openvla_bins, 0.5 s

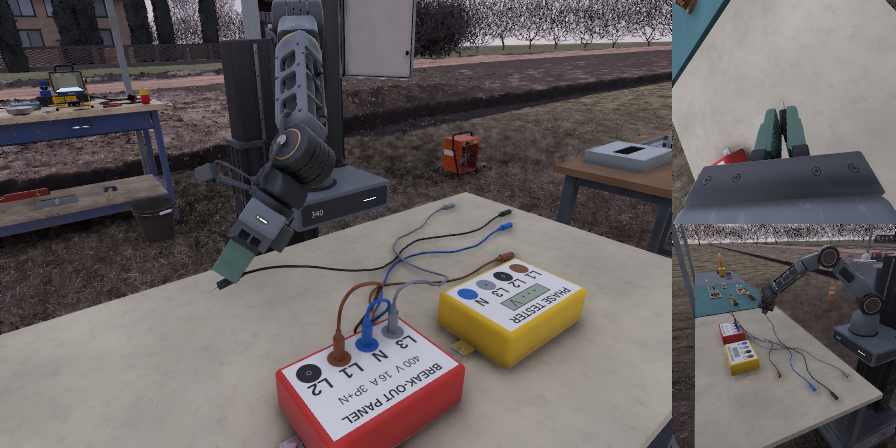R -150 62 565, -55 83 0, -15 -10 98, 11. Base. Camera 1231, -3 -91 -40

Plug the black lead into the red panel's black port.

144 112 96 110 194 95 0 128 128 128
